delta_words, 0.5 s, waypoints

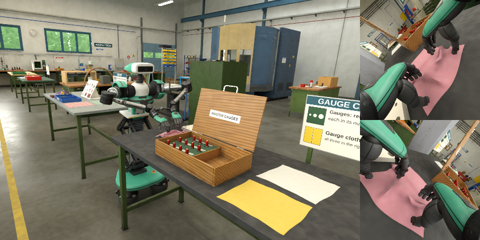R -108 533 1723, 17 98 -9, 88 -19 -44, 60, tips 14 9 124, 21 84 126, 4 84 125, -12 85 122, -28 87 110. L -25 535 1826, 7 98 -18, -33 19 93, 60, tips 15 -9 124, 21 -84 125, 4 -84 125, -12 -85 122, -28 -86 109. Base. Camera 573, 1 25 97, 100 -3 0

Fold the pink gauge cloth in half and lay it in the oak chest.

R right 7 down 17 near 6 tipaway 0 open 1t500500500i500500500m500501500r500500500l500500500 L right 4 down 16 near 6 tipaway 0t500500500i500499500m500500500r500500500l500500500 B500500500
